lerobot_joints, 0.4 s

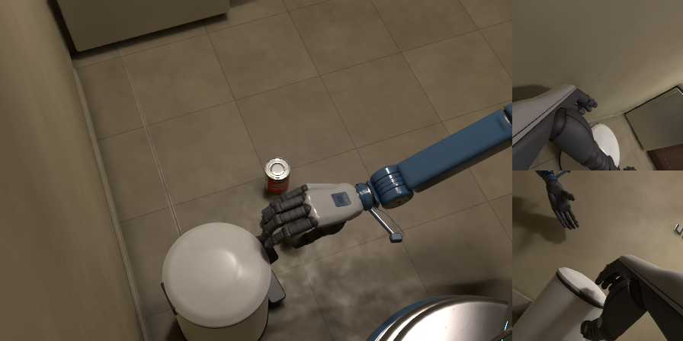R joints 4 47 -54 94 32 26 1, 568 -135 370, 54 53 -65, 46 46 76, 90, tips 21 11 177, 30 122 178, 6 122 178, -18 123 173, -39 126 155. L joints -22 18 13 132 54 -54 60, 549 232 624, 33 -88 -33, -86 -43 27, 136, tips 21 15 175, 30 -148 177, 6 -149 178, -18 -150 173, -40 -147 146. Torso joints 113. Camera 395 388 1734, 20 -43 -88, -90 -43 0
{"right_j1.pos": 4.3, "right_j2.pos": 46.7, "right_j3.pos": -53.5, "right_j4.pos": 94.4, "right_j5.pos": 32.2, "right_j6.pos": 25.5, "right_j7.pos": 1.3, "right_grip.pos": 66, "right_thumb_x.pos": 21.2, "right_thumb_y.pos": 10.8, "right_thumb_z.pos": 176.8, "right_index_x.pos": 29.5, "right_index_y.pos": 121.9, "right_index_z.pos": 178.4, "right_middle_x.pos": 5.8, "right_middle_y.pos": 122.2, "right_middle_z.pos": 177.9, "right_ring_x.pos": -17.6, "right_ring_y.pos": 123.0, "right_ring_z.pos": 172.7, "right_little_x.pos": -39.0, "right_little_y.pos": 125.7, "right_little_z.pos": 155.1, "left_j1.pos": -21.9, "left_j2.pos": 18.4, "left_j3.pos": 13.2, "left_j4.pos": 132.4, "left_j5.pos": 53.7, "left_j6.pos": -53.5, "left_j7.pos": 60.5, "left_grip.pos": 100, "left_thumb_x.pos": 21.3, "left_thumb_y.pos": 15.4, "left_thumb_z.pos": 175.3, "left_index_x.pos": 29.9, "left_index_y.pos": -148.4, "left_index_z.pos": 177.0, "left_middle_x.pos": 5.6, "left_middle_y.pos": -149.0, "left_middle_z.pos": 177.9, "left_ring_x.pos": -17.8, "left_ring_y.pos": -149.9, "left_ring_z.pos": 172.6, "left_little_x.pos": -39.9, "left_little_y.pos": -147.0, "left_little_z.pos": 145.9, "t1.pos": 112.6}

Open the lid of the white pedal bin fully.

{"right_j1.pos": 8.3, "right_j2.pos": 42.7, "right_j3.pos": -54.2, "right_j4.pos": 92.4, "right_j5.pos": 31.7, "right_j6.pos": 22.0, "right_j7.pos": 2.0, "right_grip.pos": 66, "right_thumb_x.pos": 21.4, "right_thumb_y.pos": 10.9, "right_thumb_z.pos": 176.8, "right_index_x.pos": 29.5, "right_index_y.pos": 121.7, "right_index_z.pos": 178.4, "right_middle_x.pos": 5.8, "right_middle_y.pos": 121.9, "right_middle_z.pos": 177.9, "right_ring_x.pos": -17.6, "right_ring_y.pos": 122.9, "right_ring_z.pos": 172.6, "right_little_x.pos": -39.3, "right_little_y.pos": 126.2, "right_little_z.pos": 155.1, "left_j1.pos": -21.9, "left_j2.pos": 18.4, "left_j3.pos": 13.2, "left_j4.pos": 132.4, "left_j5.pos": 53.7, "left_j6.pos": -53.5, "left_j7.pos": 60.5, "left_grip.pos": 100, "left_thumb_x.pos": 21.3, "left_thumb_y.pos": 15.4, "left_thumb_z.pos": 175.3, "left_index_x.pos": 29.9, "left_index_y.pos": -148.4, "left_index_z.pos": 177.0, "left_middle_x.pos": 5.6, "left_middle_y.pos": -149.0, "left_middle_z.pos": 177.9, "left_ring_x.pos": -17.8, "left_ring_y.pos": -149.9, "left_ring_z.pos": 172.6, "left_little_x.pos": -39.9, "left_little_y.pos": -147.0, "left_little_z.pos": 145.9, "t1.pos": 112.6}
